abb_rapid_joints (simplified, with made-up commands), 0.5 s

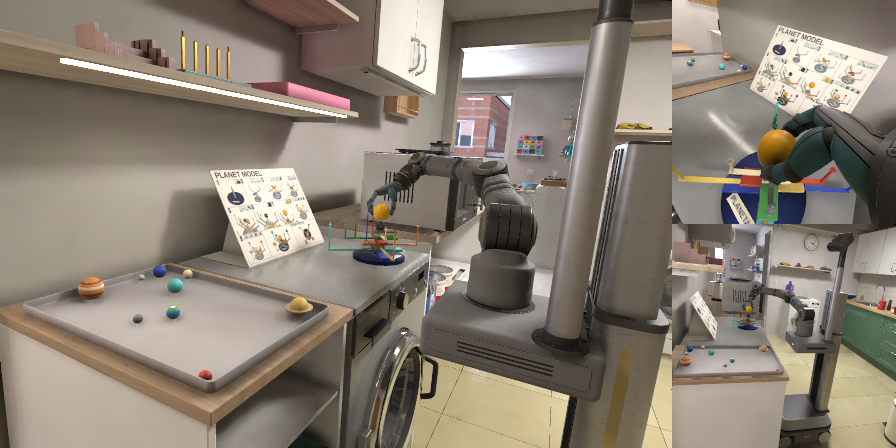R joints 80 68 75 53 -17 85 -36, 457 -285 156, -15 51 -85, 96 27 0, 47, tips 12 9 104, 18 68 105, 4 68 106. Torso joints 526. Base. Camera -15 919 348, 46 -87 -18, -88 -47 5
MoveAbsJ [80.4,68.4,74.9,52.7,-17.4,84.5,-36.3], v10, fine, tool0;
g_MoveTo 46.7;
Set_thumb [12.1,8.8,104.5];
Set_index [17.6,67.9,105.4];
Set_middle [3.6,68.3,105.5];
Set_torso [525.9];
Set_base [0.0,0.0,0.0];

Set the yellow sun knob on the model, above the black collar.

MoveAbsJ [80.8,69.4,74.3,53.7,-17.6,83.3,-37.2], v30, fine, tool0;
g_MoveTo 32.2;
Set_thumb [12.3,20.7,103.5];
Set_index [17.2,60.8,104.9];
Set_middle [3.3,63.7,104.0];
